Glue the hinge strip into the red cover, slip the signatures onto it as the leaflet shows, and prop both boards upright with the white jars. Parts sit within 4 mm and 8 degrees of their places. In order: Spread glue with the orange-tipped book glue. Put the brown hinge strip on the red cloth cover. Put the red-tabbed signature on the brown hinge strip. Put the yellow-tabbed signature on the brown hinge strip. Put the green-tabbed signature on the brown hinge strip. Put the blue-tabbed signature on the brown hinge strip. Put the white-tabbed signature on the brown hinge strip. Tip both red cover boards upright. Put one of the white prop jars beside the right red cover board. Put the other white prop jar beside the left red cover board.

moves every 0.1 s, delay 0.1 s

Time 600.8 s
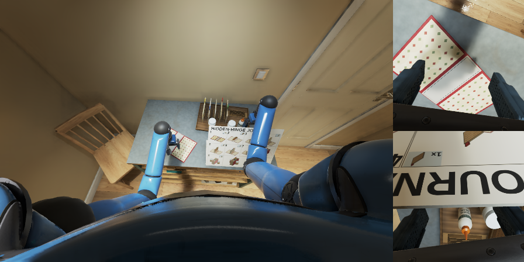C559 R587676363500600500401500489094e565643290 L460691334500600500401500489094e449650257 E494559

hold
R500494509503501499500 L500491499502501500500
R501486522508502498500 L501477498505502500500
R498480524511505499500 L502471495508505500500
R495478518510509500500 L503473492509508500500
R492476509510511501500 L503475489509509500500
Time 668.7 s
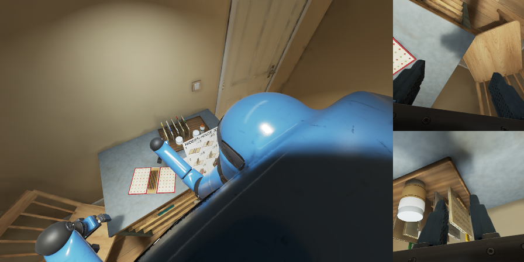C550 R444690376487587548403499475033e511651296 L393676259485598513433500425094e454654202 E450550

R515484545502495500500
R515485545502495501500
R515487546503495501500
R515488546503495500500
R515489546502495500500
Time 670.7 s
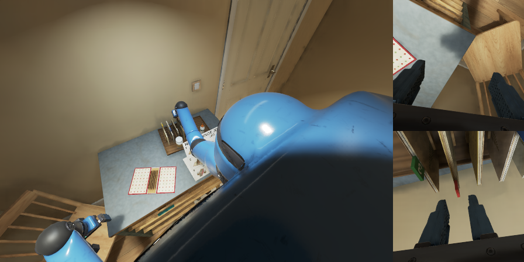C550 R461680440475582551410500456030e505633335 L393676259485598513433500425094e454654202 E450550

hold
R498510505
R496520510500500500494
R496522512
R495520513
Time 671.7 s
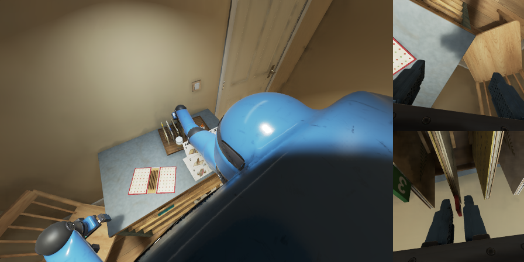C550 R458693447474582551410499456015e502623345 L393676259485598513433500425094e454654202 E450550

R500500500500500500495
hold
R500499500500500500497
hold
R500500499500500500497
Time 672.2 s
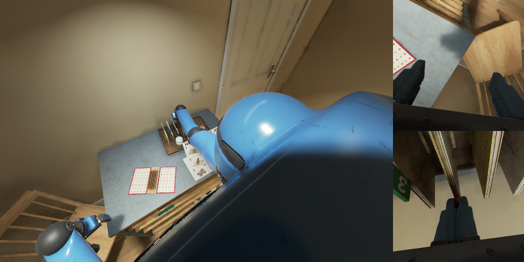C550 R458693447474582551410500456005e502623345 L393676259485598513433500425094e454654202 E450550

hold
hold
R500500500500500500504
hold
hold
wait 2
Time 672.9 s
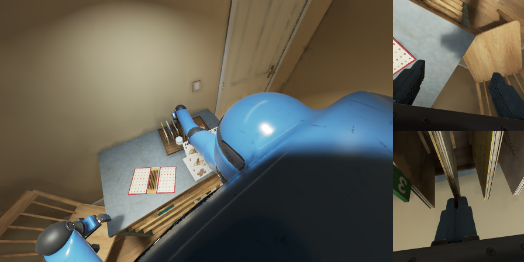C550 R458693447474582551410500456004e501623346 L393676259485598513433500425094e454654202 E450550

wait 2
R500488500
R501474499
R503461494
R505454486500500499500
R507453477500502499500
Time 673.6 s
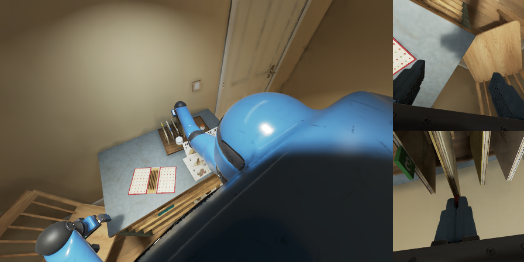C550 R459683446474582551410500456004e503627341 L393676259486598513433500425094e454654202 E450550

R508457470501504498500
R507462465501504498500
R505467461500504498500
R501475456500505497500
R496483452500505497500
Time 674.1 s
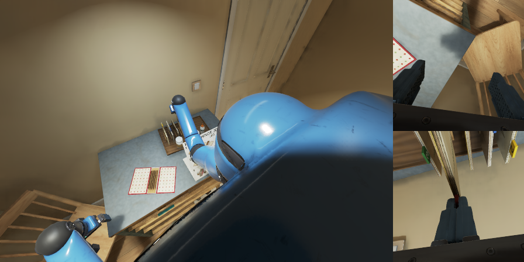C550 R463658427481582554408504462004e505640325 L393676259485598513433500425094e454654202 E450550

R492491450500505498500
R489497449500505498500
R487504450500504498500
R486508451500504499500
R485511451500505499500
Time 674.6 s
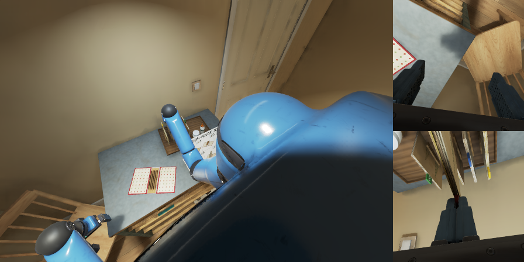C550 R459656402488582556405507470004e506646312 L393676259485598513433500425094e454654202 E450550

R484514451500505500500
R483515452500504501500
R483515452500504501500
R483516453500505501500
R483516453500505501500
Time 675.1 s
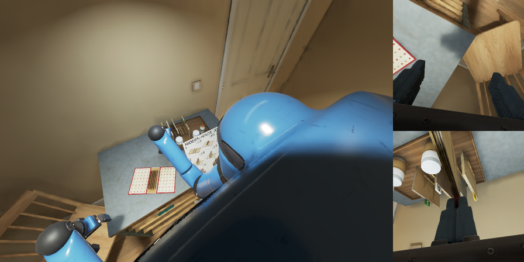C550 R450663375493582557403507478004e510651296 L393676259485598513433500425094e454654202 E450550

R483516453499504502500
R483516453499504502500
R483516453499505502500
R483516453499505502500
R483517453499505502500
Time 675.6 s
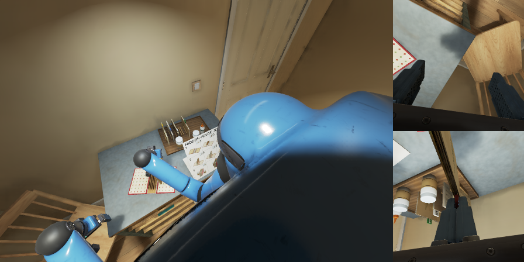C550 R440672346496581558401503489004e513653286 L393676259485598513433500425094e454654202 E450550

R482518454499504502500
R478522458499502502500
R477524465
R486516480499500501500
R495505494
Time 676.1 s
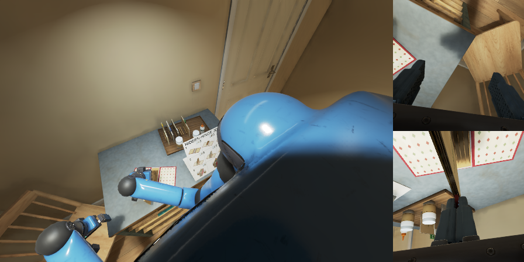C550 R430684323497581558400501494004e510652283 L393676259485598513433500425094e454654202 E450550

hold
hold
hold
hold
R497500511
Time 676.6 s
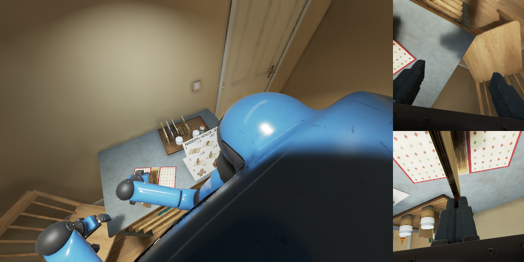C550 R429684323496582557400500494004e509652283 L393676259485598513433500425094e454654202 E450550

R495501522
R494501526
R494501526
R494501525
R494502524500501500500
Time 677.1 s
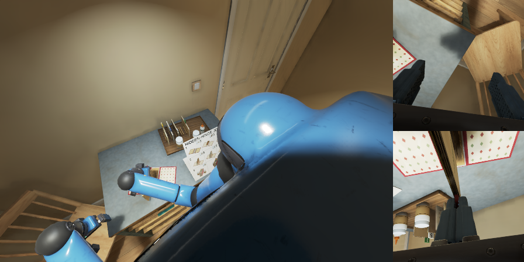C550 R426685335497582557400500494004e505651286 L393676259485598513433500425094e454654202 E450550

R494501524
R494500523
R493501514
R493502504
R495503499
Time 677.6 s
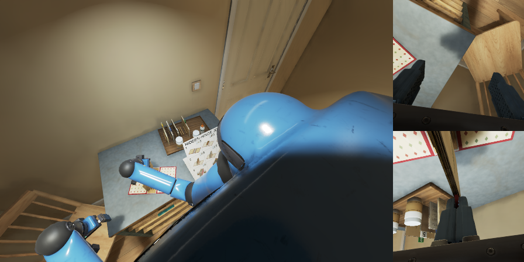C550 R423686345497582557400500495004e500649289 L393676259485598513433500425094e454654202 E450550

R498503499
R500505499
R500506500
R500508500
R500508500
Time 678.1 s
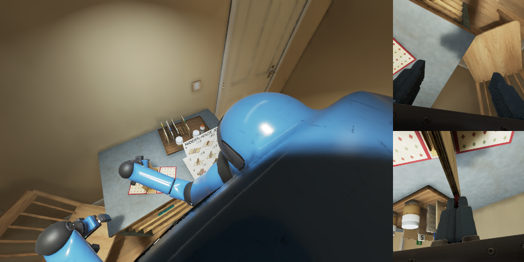C550 R422689345497582557400500495004e500649290 L393676259485598513433500425094e454654202 E450550

R500508499
R500507500
R501505500
hold
hold
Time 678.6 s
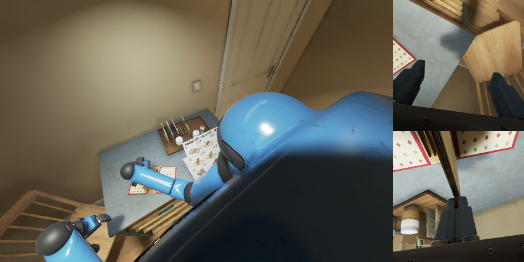C550 R422693345497582557400500495004e500649290 L393676259485598513433500425094e454654202 E450550

hold
R500501501500500500514
hold
hold
R500500500
R500496500
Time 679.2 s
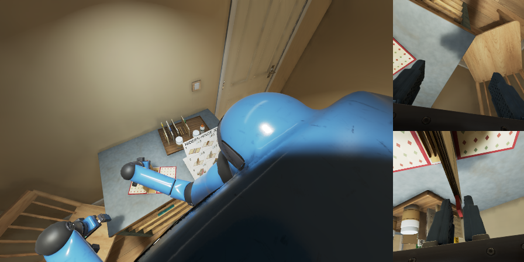C550 R422693345497582557400500495018e500650289 L393676259486598513433500425094e454654202 E450550

R500483501
R501470505
R504471521499497500500
R508480537498494499505
R510489546497492499500
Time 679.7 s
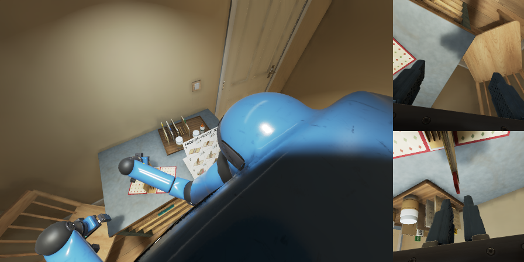C550 R423682352495582556400500491018e499649293 L393676259486598513433500425094e454654203 E450550

R509493548497491499508
R509495549498492499500
R510495548498492500503
R510496547498492500500
R510496547498492499500
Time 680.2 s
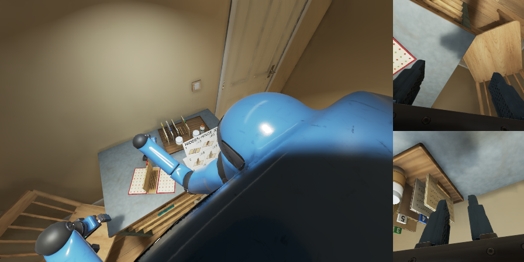C550 R428679378487585550403500475029e498646304 L393676259485598513433500425094e454654202 E450550

R510497548498492499500
R509498548498491500500
R509498548498491500500
R509499547498492500500
R508504546499494500500
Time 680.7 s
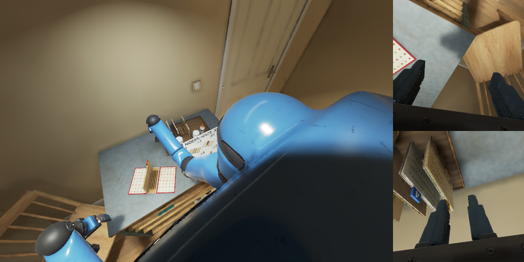C550 R433678405481588544408500460029e494638321 L393676259485598513433500425094e454654202 E450550

R506509541499496500500
R503507524
R501502507
hold
hold
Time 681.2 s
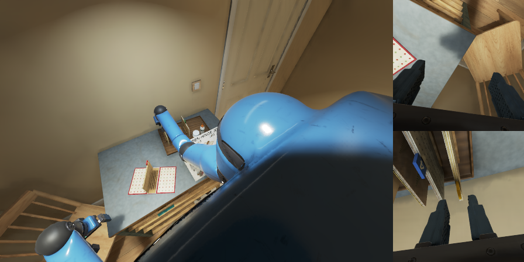C550 R435681420479588541411499455029e493632330 L393676259485598513433500425094e454654202 E450550

hold
hold
R497510504
R495519508500500499495
R495522509
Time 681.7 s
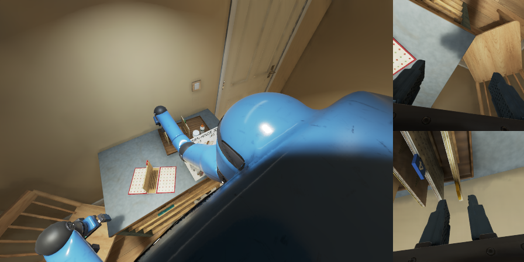C550 R434684421479588542411500455029e491631332 L393676259485598513433500425094e454654202 E450550

R496520508501500500494
R497516507
R498512505
R499506503500500500494
hold
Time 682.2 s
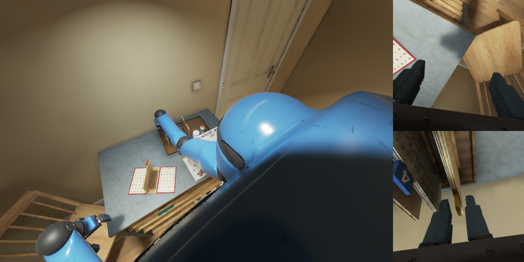C550 R432692425479588542411500455023e489626335 L393676259485598513433500425094e454654202 E450550

hold
R500499499500500500494
hold
R500500500500500500497
hold
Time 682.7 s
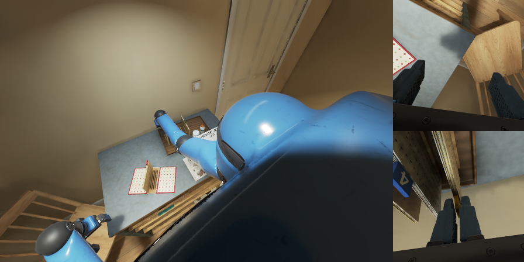C550 R432693425479588542411501455006e489626336 L393676259485598513433500425094e454654202 E450550

R500499500500500500497
hold
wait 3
R501499500500500500504
hold
hold
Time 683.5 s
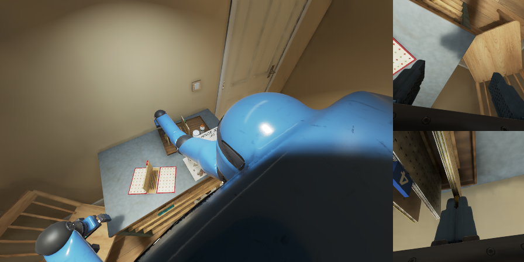C550 R432693425479588542411501455004e489626336 L393676259485598513433500425094e454654202 E450550

hold
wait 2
R500487499
R500474497
R501469486500502500500
R501470472500503500500
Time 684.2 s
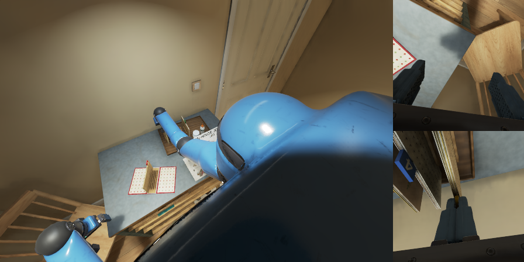C550 R432684422480588542410500456004e490629332 L393676259486598513433500425094e454654202 E450550

R501480459500505500500
R501492451500507500500
R501498449500507500500
R501499449500507500500
R501500449499507500500
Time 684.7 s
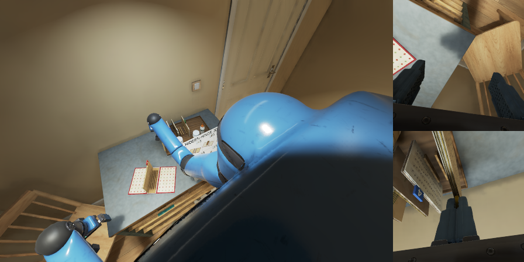C550 R433678400484588545406500465004e495640318 L393676259486598513433500425094e454654202 E450550

R502501449499507500500
R502501448500507499500
R501502448500507499500
R500502448499507500500
R500503448499506500500
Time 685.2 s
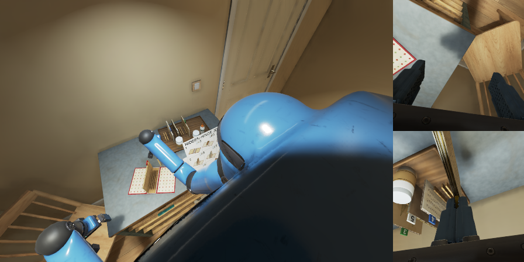C550 R434678368490588546402500480004e503649298 L393676259485598513433500425094e454654202 E450550

R501503449500507500500
R501503449500507500500
R500504449499507500500
R499505449499507500500
R494511453500505500500
